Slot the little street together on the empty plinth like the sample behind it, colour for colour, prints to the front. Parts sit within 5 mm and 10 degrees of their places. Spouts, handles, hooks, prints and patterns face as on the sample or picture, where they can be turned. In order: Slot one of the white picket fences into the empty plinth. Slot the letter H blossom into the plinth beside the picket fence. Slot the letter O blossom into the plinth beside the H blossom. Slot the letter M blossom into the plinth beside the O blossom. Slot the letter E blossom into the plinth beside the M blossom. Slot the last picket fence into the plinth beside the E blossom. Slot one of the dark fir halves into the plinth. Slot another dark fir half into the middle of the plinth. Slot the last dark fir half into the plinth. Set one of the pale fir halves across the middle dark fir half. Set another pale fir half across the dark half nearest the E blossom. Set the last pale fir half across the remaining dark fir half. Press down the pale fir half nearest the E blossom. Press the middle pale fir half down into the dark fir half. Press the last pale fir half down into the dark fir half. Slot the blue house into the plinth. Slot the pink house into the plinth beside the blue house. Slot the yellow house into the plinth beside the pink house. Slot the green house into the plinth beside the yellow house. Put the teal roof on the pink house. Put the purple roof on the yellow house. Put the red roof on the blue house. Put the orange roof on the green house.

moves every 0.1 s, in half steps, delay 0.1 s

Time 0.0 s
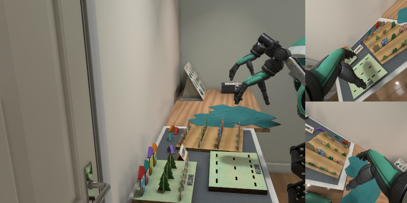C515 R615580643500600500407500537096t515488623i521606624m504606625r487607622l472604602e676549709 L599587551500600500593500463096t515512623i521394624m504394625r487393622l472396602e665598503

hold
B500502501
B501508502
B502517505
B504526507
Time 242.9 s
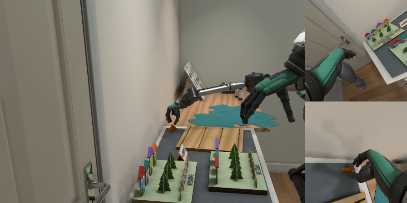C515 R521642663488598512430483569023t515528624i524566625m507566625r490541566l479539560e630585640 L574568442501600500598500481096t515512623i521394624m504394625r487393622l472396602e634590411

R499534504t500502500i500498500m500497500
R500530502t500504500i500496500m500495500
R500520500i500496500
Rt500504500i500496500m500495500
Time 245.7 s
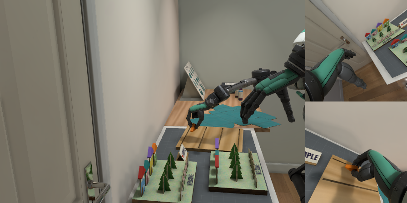C515 R546629606484599507412483544009t515534624i524558625m507557625r490542556l478542551e641582649 L574568442501600500598499481096t515512623i521394624m504394625r487393622l472396602e634590411

R546478393500484500500e473494482
R546480393500484500500e466492477
R544482397500484498500
R543488401498484498500
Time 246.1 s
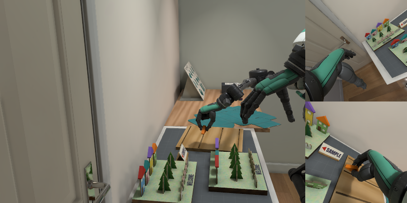C515 R555625588483598505408483535009t515534624i524558625m507557625r490543556l478542551e636581645 L574568442501600500598499481096t515512623i521394624m504394625r487393622l472396602e634590411

R536490414498486498500
R531498429498488498500
R522504451498490500500
R515508468
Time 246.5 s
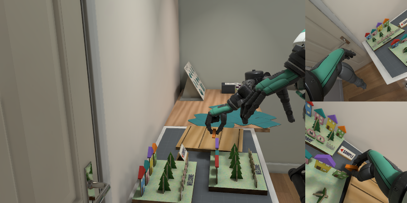C515 R563623569484599503404484525009t515534624i524558625m507557625r490543556l478542551e629582639 L574568442501600500598499481096t515512623i521394624m504394625r487393622l472396602e634590411

R507506485500496500500
Re496494497
hold
hold
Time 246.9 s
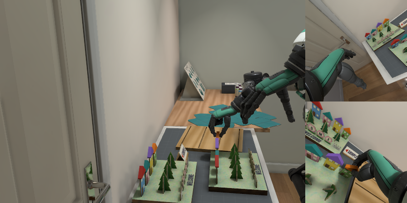C515 R566624562484599502403484521009t515534624i524558625m507557625r490543556l478542551e627583637 L574568442501600500598500481096t515512623i521394624m504394625r487393622l472396602e634590411

Rt500512496i499495498
hold
hold
R500498502
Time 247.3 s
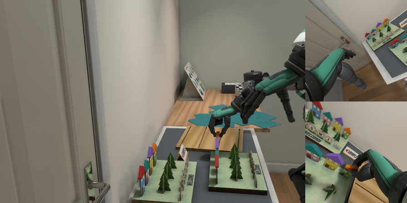C515 R566624563484599502403484521009t515534624i523558625m507557625r490543556l478542551e627582637 L574568442501600500598500481096t515512623i521394624m504394625r487393622l472396602e634590411

hold
hold
hold
R498504500502498498500
R496506499505494497500
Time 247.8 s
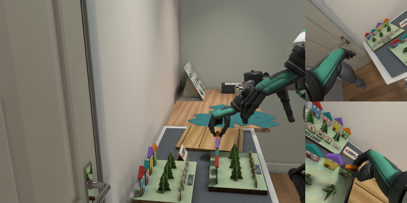C515 R566624563484599502403484521009t515534624i523558625m507557625r490543556l478542551e627582638 L574568442501600500598500481096t515512623i521394624m504394625r487393622l472396602e634590411

R496506497505494495500
R498506498505496497500
R500508500502498498500
R500510500
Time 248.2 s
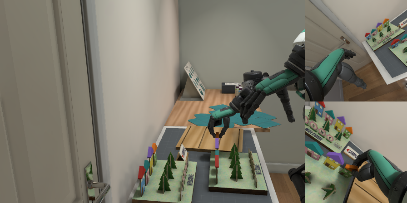C515 R565625563486599505402486517009t515534624i523558625m507557625r490543556l478542551e626582637 L574568442501600500598500481096t515512623i521394624m504394625r487393622l472396602e634590411

R500512502
R502514500
R502514500
R500512500500502500500
